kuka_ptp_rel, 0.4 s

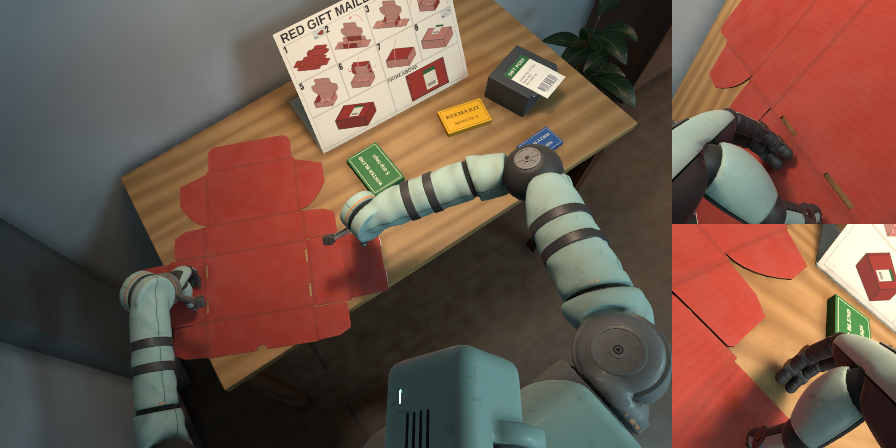R joints 84 44 -88 92 82 -86 124, 551 -125 805, -19 8 -98, 89 -40 -21, 44, tips 13 11 105, 17 68 105, 4 68 105. L joints 55 38 -28 67 77 -86 22, 630 253 808, -19 9 -98, -89 40 21, 44, tips 13 -11 104, 17 -67 105, 3 -68 105. Torso joints 216. Base. Camera 136 57 1811, 42 -13 -90, -52 -85 -12

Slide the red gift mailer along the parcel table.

R: PTP_REL {A1 -0.99, A2 -0.80, A3 -0.15, A4 -1.34, A5 -1.17, A6 0.97, A7 -0.58}
L: PTP_REL {A1 -0.25, A2 -0.72, A3 -0.20, A4 -1.56, A5 -0.88, A6 1.61, A7 -1.42}
L: GRIP(44.1)
